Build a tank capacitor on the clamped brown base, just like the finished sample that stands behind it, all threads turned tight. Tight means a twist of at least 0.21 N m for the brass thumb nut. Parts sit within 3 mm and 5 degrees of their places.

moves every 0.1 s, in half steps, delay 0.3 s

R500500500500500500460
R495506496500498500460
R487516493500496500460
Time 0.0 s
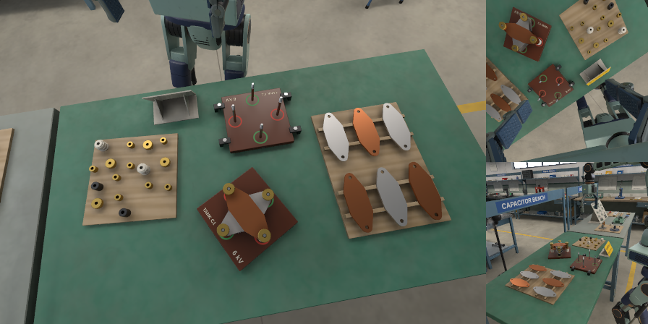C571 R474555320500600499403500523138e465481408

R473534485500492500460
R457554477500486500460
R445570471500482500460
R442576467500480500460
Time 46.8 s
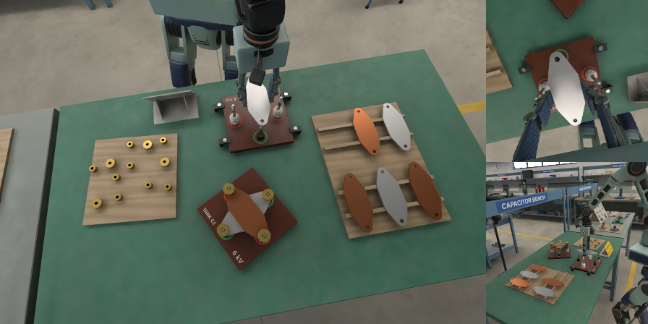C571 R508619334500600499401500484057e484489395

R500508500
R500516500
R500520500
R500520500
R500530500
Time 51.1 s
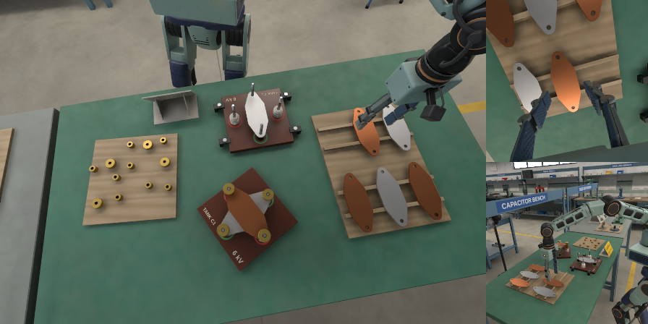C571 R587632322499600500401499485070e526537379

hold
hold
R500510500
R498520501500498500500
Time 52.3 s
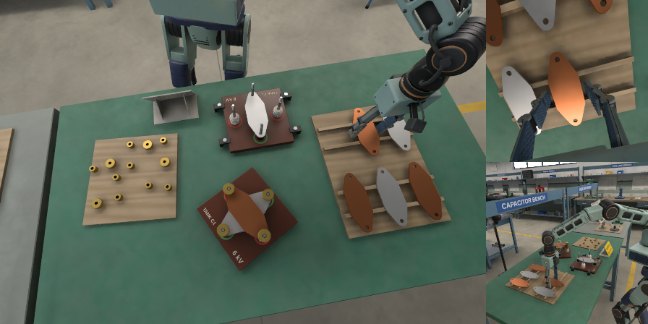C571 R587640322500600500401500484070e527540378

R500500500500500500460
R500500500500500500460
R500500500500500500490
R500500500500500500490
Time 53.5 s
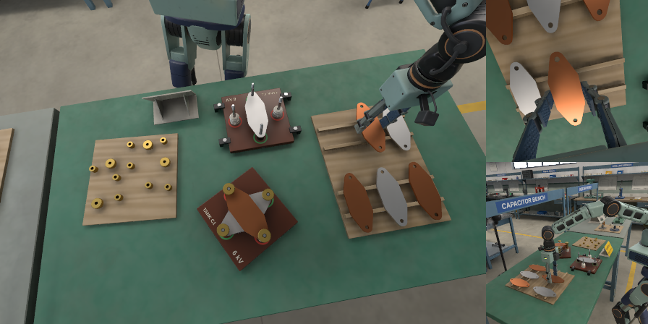C571 R586631322500600500403500478057e526536379

R399466517501444502500e440418521
R393484519501442502500
R392492520501442502500
R392498520502444503500
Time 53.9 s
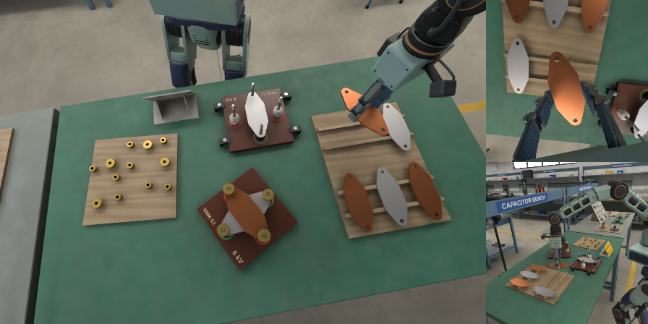C571 R568615325501600499421500439057e512511384

R393500519502444503500
R393498519501444502500
R391498518501444502500
R393498519501444502500
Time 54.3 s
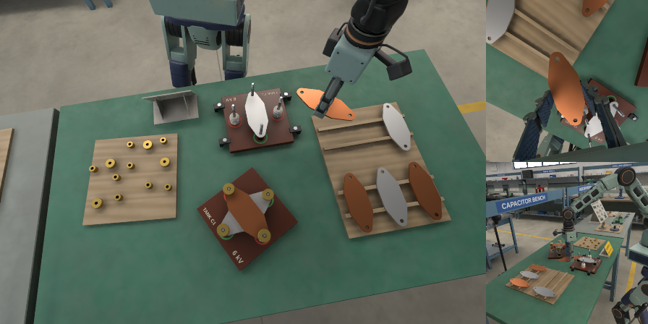C571 R548614328501600499450500413057e500501386

R396498519501444502500
R405500517501450502500
R423504514501460502500
R450510508501476502500
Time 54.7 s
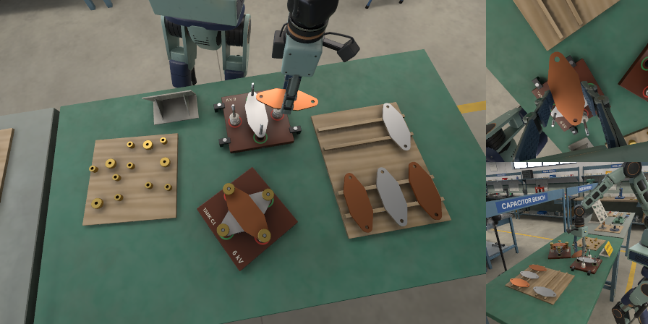C571 R524614332501600499491499400057e485492389

R475512504
R491508502
R497502500500500500500
R500498500
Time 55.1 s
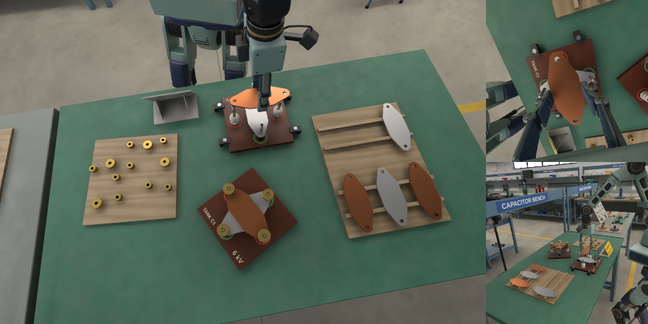C571 R509616335500600500516499401057e475488392

hold
R500500500
R500506500
R499514498
R499518498
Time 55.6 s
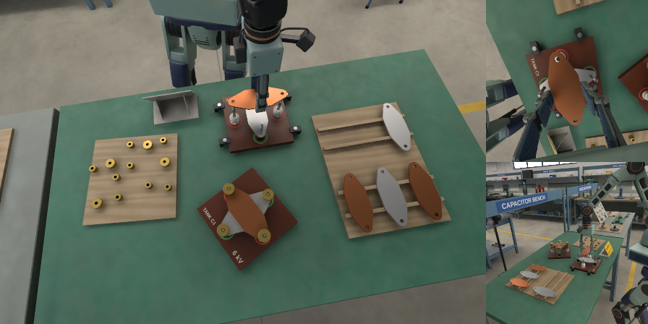C571 R509617335500600500516500401057e475488391

R498520501
R498528501
R500540500
R500548500e522518476
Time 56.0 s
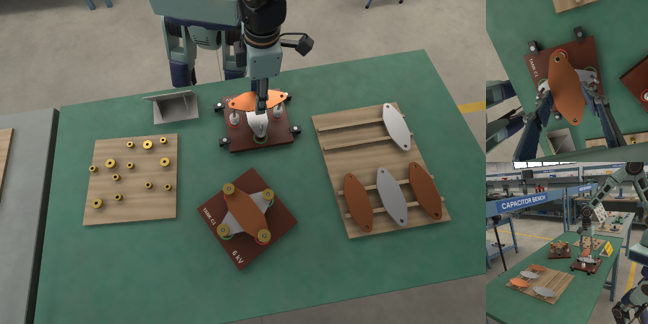C571 R508620334500600500516500401057e476489390

R500546500
R500532500
R498518501
R500506500
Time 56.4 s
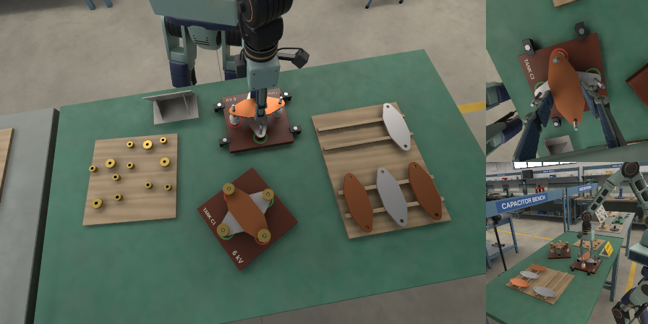C571 R508630334500600500516500401057e480494383

hold
hold
R500500500500500500510
hold
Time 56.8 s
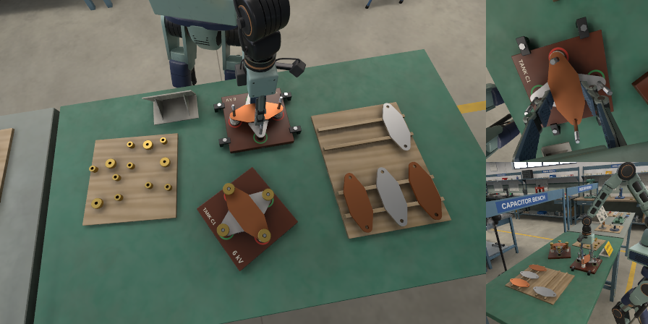C571 R508633334500600499516499401057e481495382

hold
hold
hold
hold
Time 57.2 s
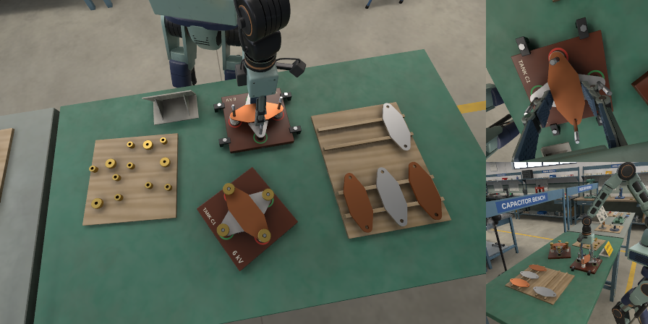C571 R508633334500600499516499401065e481495382

R500486500
R500468500
R500440500
R494420499
R470424493500502500500
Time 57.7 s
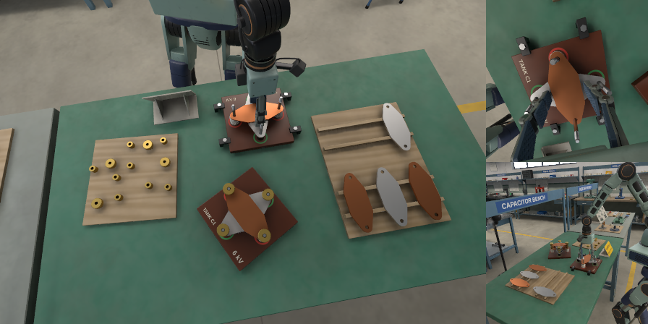C571 R508631334500600499516499401068e480493384

R441446485500502500462
R415470477
R402490477503502500500
R398500475
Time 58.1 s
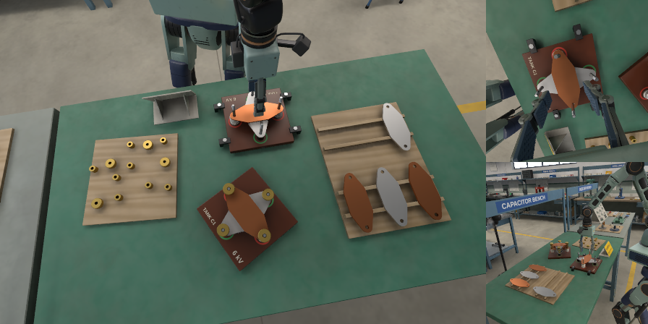C571 R504616333500600499515499401067e472487393

R397502473500504500500
R397502473
R398500475
R397500473500502503500
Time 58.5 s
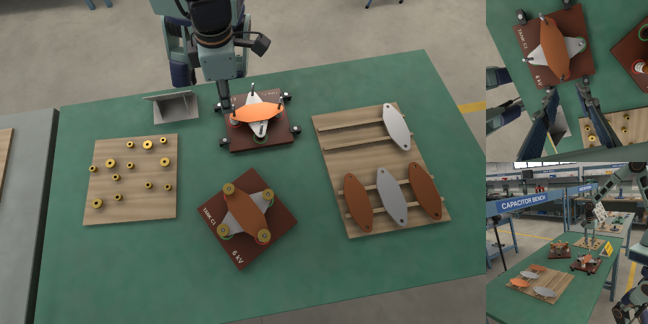C571 R485614329501600500514500401030e467486393

R397500473
R397502473500502500500e476510478
R403510476500504500500e475514474
R425542481
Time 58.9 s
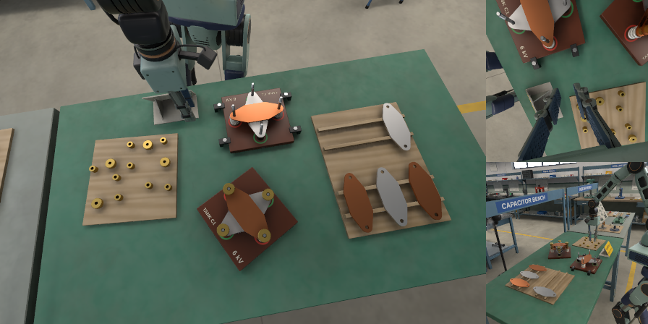C571 R459614322501600499512499401030e457487389

R454576490
R481584495
R493576498
R500552500
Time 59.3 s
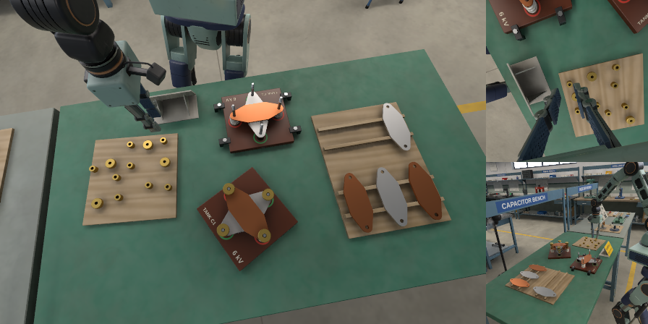C571 R442618318501600500510500401030e453491383

R501530502
R501512502
R500504500
hold
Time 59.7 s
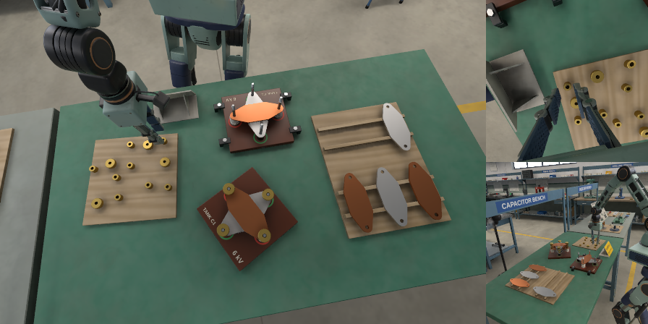C571 R439634317501600500510500401030e450497373

hold
R499512498
R499526498
R499530498
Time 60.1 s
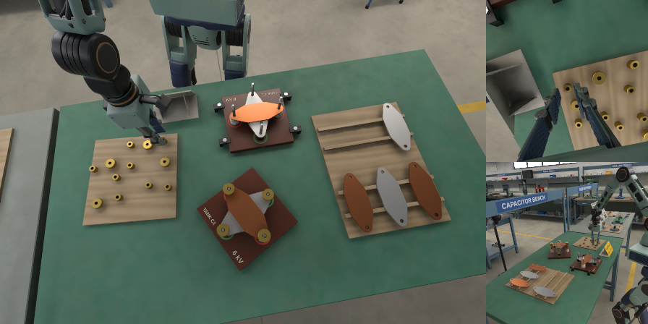C571 R439635317500600499510499401030e450498372

R499524498
R500514500
hold
hold
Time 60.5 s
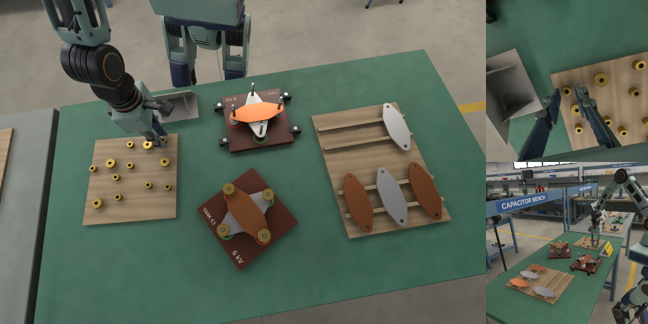C571 R439641316500600500510500401029e449501369

R500500500500500500471
hold
hold
hold
hold
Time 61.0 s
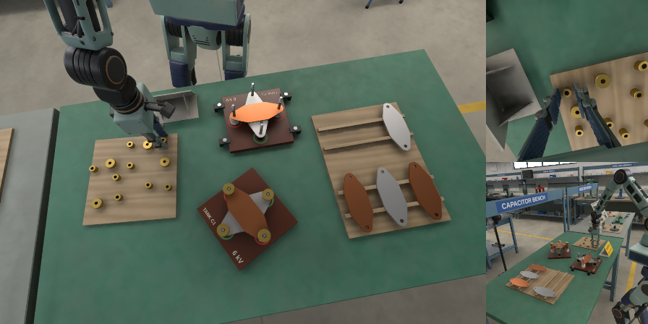C571 R439642316500600499510499401028e449501368

hold
R500498500
R500486500
R500468500
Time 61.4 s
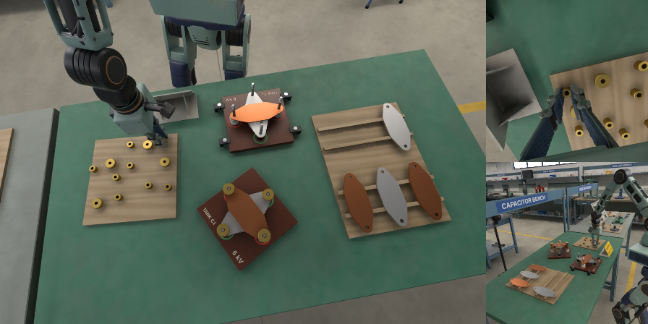C571 R439642316500600499510499401016e449502368

R500438500
R503412500e518460549
R511398501
R526404501
